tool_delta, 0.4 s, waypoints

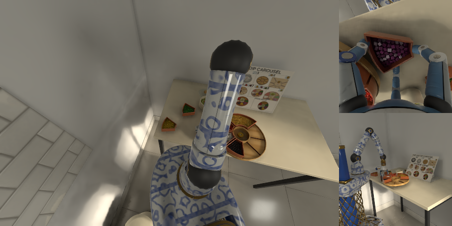R 230 738 367, -5 100 -2, -51 -1 86, 82, tips 0 -70 148, 39 25 147, -26 17 147. Base. Camera 774, 0 82 57, 100 0 0

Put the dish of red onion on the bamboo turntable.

R499496427500500501485t500521500i496493499m499490498 B500500500
